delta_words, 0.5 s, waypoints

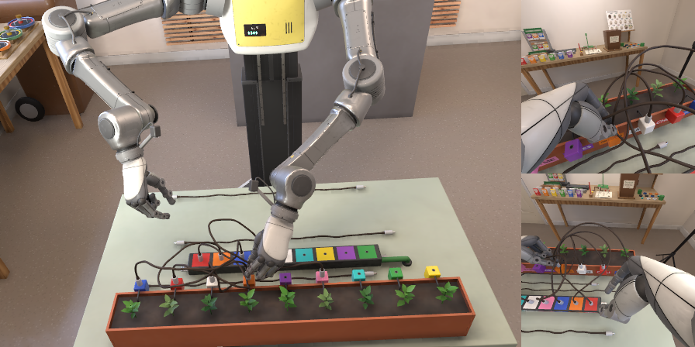R -277 776 795, 50 85 13, -26 29 -92, 12, tips 15 31 134, 17 71 135, 7 47 80, -11 44 72. L -76 859 657, -50 87 -1, -1 0 100, 0, tips 17 -39 135, 18 -58 136, 7 -47 75, -11 -45 66. Base. Camera 995, -4 65 76, 100 6 0

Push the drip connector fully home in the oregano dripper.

R right 60 down 10 near 90 tipaway 10 ccw 5 tipright 4 close 1t500500500i500501500m500500500r500500498 L down 1 tipaway 0t501490497i501509497m500500499r500500500 B500500500
